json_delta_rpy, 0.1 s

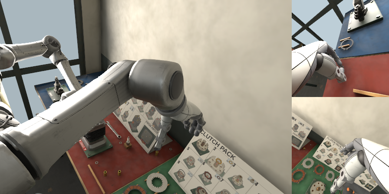R 474 -512 1373, 0 0 -100, 100 0 0, 104, tips 9 -10 133, 25 112 135, 7 113 135, -11 113 131. L 366 301 857, -2 3 -100, 51 -86 -3, 0, tips 18 -39 122, 19 -63 124, 7 -47 74, -11 -43 66. Base. Camera 155 -748 1757, 53 62 -58, 80 -59 11

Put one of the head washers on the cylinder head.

{"left": {"position": {"x": -0.1, "y": 0.1, "z": 4.6}, "middle": {"middle_x": 0.0, "middle_y": 0.0, "middle_z": -1.5}, "ring": {"ring_x": 0.0, "ring_y": -0.5, "ring_z": -1.0}}}
